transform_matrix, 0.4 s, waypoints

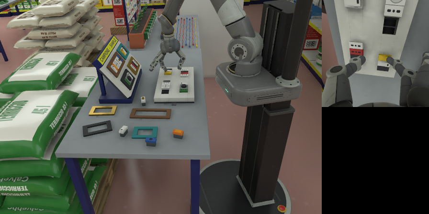R 303 -411 85, -6 1 -100, 97 -21 -7, 60, tips 0 -40 175, 30 124 157, 0 43 181, -30 125 157. Base. Camera 567 1040 773, -10 -83 -55, -98 16 -7
matrix: 0.215 0.975 -0.063 0.303 0.977 -0.215 0.014 -0.411 0.000 -0.065 -0.998 0.085; gripper: 0.060; thumb: 0.000 -0.040 0.175; index: 0.030 0.124 0.157; middle: 0.000 0.043 0.181; ring: -0.030 0.125 0.157
base: 0.000 0.000 0.000

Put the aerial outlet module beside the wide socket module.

matrix: -0.240 0.969 -0.059 0.364 0.971 0.239 -0.017 -0.344 -0.002 -0.061 -0.998 0.100; gripper: 0.055; index: 0.030 0.124 0.158; middle: 0.000 0.038 0.178; ring: -0.030 0.124 0.157
